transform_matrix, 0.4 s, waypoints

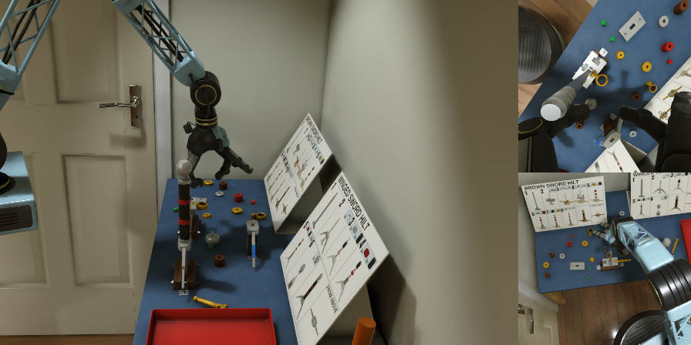R 643 -17 176, 8 8 -99, 97 23 10, 44, tips 0 -35 158, 30 119 162, 0 33 160, -30 122 159. Camera 113 -1361 791, 42 82 -37, 90 -44 4
matrix: -0.239 0.968 0.082 0.643 0.969 0.232 0.083 -0.017 0.061 0.100 -0.993 0.176; gripper: 0.044; thumb: 0.000 -0.035 0.158; index: 0.030 0.119 0.162; middle: 0.000 0.033 0.160; ring: -0.030 0.122 0.159

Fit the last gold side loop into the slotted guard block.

matrix: -0.649 0.761 0.000 0.728 0.751 0.641 0.159 0.002 0.121 0.103 -0.987 0.131; index: 0.030 0.124 0.156; ring: -0.030 0.125 0.157
